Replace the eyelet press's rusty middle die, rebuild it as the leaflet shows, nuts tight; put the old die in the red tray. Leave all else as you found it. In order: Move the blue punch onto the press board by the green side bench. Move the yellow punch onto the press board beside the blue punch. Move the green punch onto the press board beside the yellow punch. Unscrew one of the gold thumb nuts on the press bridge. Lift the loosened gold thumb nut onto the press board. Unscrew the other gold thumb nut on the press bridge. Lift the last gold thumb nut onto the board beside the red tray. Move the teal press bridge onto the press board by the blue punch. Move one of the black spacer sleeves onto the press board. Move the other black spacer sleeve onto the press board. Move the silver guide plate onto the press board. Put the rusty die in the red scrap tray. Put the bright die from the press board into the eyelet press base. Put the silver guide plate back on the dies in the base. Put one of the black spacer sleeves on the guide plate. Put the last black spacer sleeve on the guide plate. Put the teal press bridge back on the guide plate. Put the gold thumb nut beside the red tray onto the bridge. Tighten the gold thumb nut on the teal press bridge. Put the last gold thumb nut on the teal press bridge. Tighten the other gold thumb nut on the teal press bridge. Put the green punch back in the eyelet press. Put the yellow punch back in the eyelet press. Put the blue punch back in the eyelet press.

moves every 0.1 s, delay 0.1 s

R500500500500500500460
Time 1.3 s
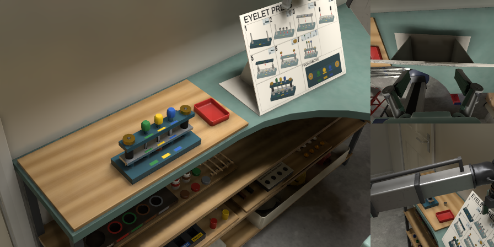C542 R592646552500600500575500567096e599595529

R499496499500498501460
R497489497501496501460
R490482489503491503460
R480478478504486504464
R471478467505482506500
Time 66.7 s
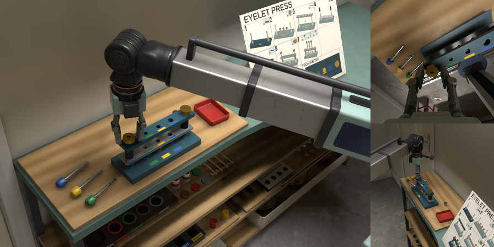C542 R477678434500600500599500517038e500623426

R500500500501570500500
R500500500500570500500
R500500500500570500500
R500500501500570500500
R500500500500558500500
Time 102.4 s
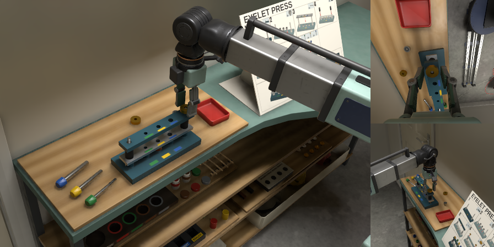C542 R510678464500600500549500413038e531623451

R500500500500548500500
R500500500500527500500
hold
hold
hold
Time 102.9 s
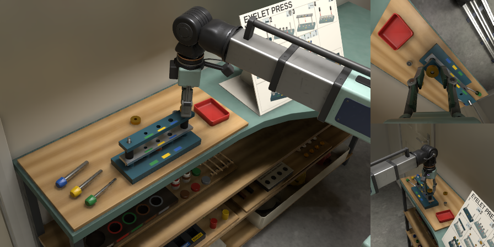C542 R510678464500600500499500400038e531623451

hold
R500500500500500500480
hold
hold
hold
hold
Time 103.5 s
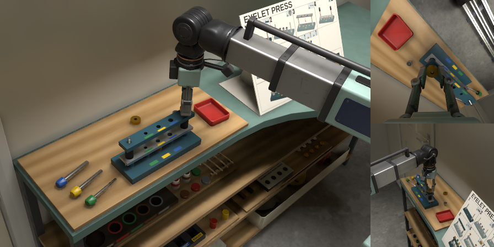C542 R510678464500600500499500400027e531623451

hold
R500500500500488500500
R500500500500467500500
R500500500500448500500
R500500500500437500500
R500500500500433500500
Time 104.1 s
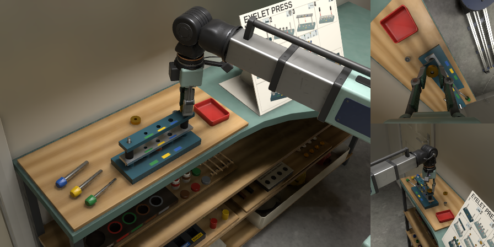C542 R510678464500600500527500404027e531623451

R500500500500431500500
R500500500500430500500
R500500500500430500500
R500500500500430500500
R500500500500430500500
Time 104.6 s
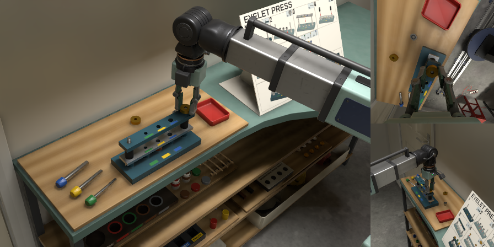C542 R510678464500600500594500467027e531623451

R500500500500430500500
R500500500500431500500
R500500500500431500500
R500500500500431500500
R500500500500430499500
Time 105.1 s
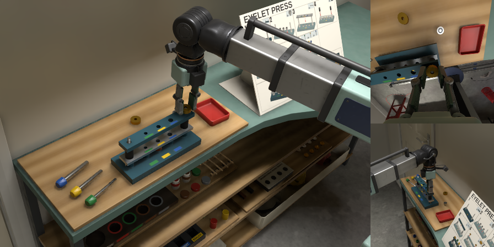C542 R510678464500600500580500560027e531623451

R501500500500430499500
R501500500500430499500
R501500500500430500500
R501500500500430500500
R501500500500430499500
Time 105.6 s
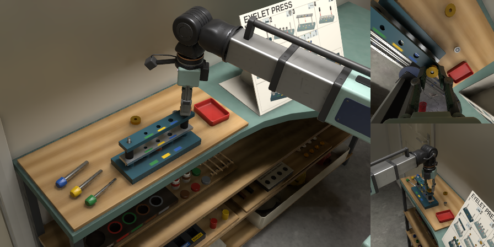C542 R510678464500600500494500600027e531623451

R501500500500431499500
R501500500500431500500
R501500501500431500500
R501500501500430500500
R500500501500430500500
